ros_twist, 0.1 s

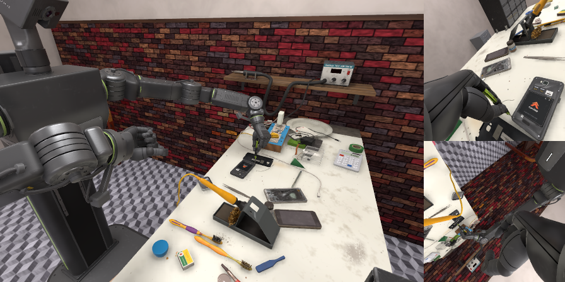R 486 -5 316, 60 76 -24, -79 54 -29, 16, tips 14 20 91, 14 59 92, 5 37 62, -8 34 56, -18 33 50. L 574 478 80, -5 -20 -98, -81 58 -8, 0, tips 17 -29 104, 14 -45 106, 5 -38 53, -8 -34 48, -17 -32 45. Camera 762 -319 558, -40 78 -48, 89 46 0

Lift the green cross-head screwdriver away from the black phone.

right_twist: {linear: {x: 0.000, y: 0.000, z: 0.000}, angular: {x: 0.00, y: 0.00, z: 0.00}}
right_gripper: {position: 0.015}
right_thumb: {thumb_x: 0.000, thumb_y: 0.000, thumb_z: 0.000}
right_index: {index_x: 0.000, index_y: 0.000, index_z: 0.000}
right_middle: {middle_x: 0.000, middle_y: 0.000, middle_z: 0.000}
right_ring: {ring_x: 0.000, ring_y: 0.000, ring_z: 0.000}
right_little: {little_x: 0.000, little_y: 0.000, little_z: 0.000}
left_twist: {linear: {x: 0.000, y: 0.000, z: 0.000}, angular: {x: 0.00, y: 0.00, z: 0.00}}
left_gripper: {position: 0.000}
left_thumb: {thumb_x: 0.000, thumb_y: 0.000, thumb_z: 0.000}
left_index: {index_x: 0.000, index_y: 0.000, index_z: 0.000}
left_middle: {middle_x: 0.000, middle_y: 0.000, middle_z: 0.000}
left_ring: {ring_x: 0.000, ring_y: 0.000, ring_z: 0.000}
left_little: {little_x: 0.000, little_y: 0.000, little_z: 0.000}
